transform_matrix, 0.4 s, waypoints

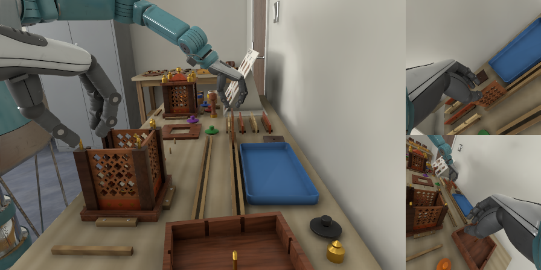R 421 -208 1059, 3 36 -93, 74 62 26, 16, tips 15 31 125, 24 63 125, 6 63 126. L 608 330 955, 5 0 -100, -100 -1 -5, 17, tips 15 -31 124, 24 -63 125, 7 -62 126. Base. Camera 590 -494 1153, -9 94 -34, 100 8 -5
right matrix: -0.669 0.743 0.028 0.421 0.701 0.618 0.357 -0.208 0.247 0.258 -0.934 1.059; gripper: 0.016; thumb: 0.015 0.031 0.125; index: 0.024 0.063 0.125; middle: 0.006 0.063 0.126
left matrix: 0.006 -0.999 0.049 0.608 -1.000 -0.006 -0.004 0.330 0.004 -0.048 -0.999 0.955; gripper: 0.017; thumb: 0.015 -0.031 0.124; index: 0.024 -0.063 0.125; middle: 0.007 -0.062 0.126
base: 0.000 0.000 0.000

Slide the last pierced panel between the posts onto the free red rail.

right matrix: -0.670 0.742 0.028 0.421 0.700 0.619 0.356 -0.207 0.247 0.258 -0.934 1.059
left matrix: 0.007 -0.999 0.049 0.608 -1.000 -0.007 -0.003 0.330 0.004 -0.049 -0.999 0.927; gripper: 0.016
